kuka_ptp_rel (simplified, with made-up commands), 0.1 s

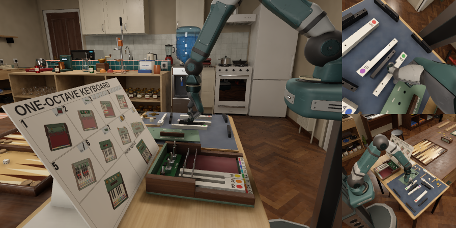R joints 0 40 114 26 169, 533 -12 59, 59 11 -80, -79 -14 -60, 0, tips 62 65 100, 20 50 122, 6 40 64. Torso joints 635. Base. Camera 254 828 341, 37 -89 -28, -92 -38 -1

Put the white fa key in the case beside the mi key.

PTP_REL {A1 0.00, A2 1.15, A3 -0.25, A4 -0.91, A5 0.00}
